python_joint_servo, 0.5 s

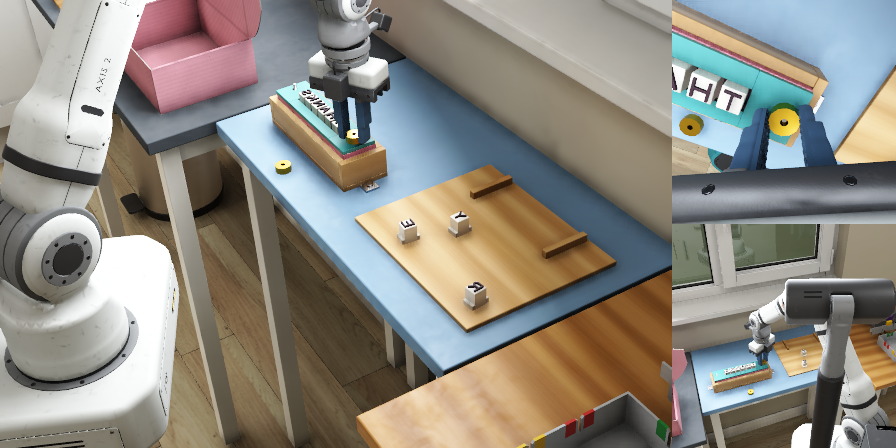R joints -43 30 103 0 47 170, 445 363 81, 0 0 -100, 81 -59 0, 24. Torso joints 434. Camera 398 -949 877, 0 81 -59, 99 -7 -9
arm.servo_j([-0.758, 0.527, 1.799, -0.007, 0.814, 2.966])
arm.gripper.move(0.024)
torso.move(0.434)

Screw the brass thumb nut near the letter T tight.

arm.servo_j([-0.760, 0.525, 1.805, -0.012, 0.808, 2.966])
arm.gripper.move(0.039)
